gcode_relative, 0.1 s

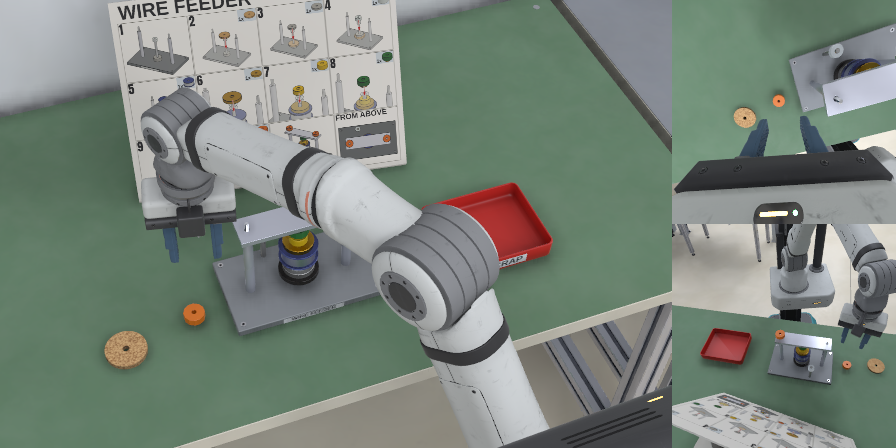R 621 116 1001, 0 0 -100, -46 -89 0, 44. Camera -191 506 2099, 52 -39 -76, -59 -81 2

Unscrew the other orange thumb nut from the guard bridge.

G91 G1 X-3.8 Y-18.2 Z11.7 A0.0 B0.0 C-12.0 S44.0
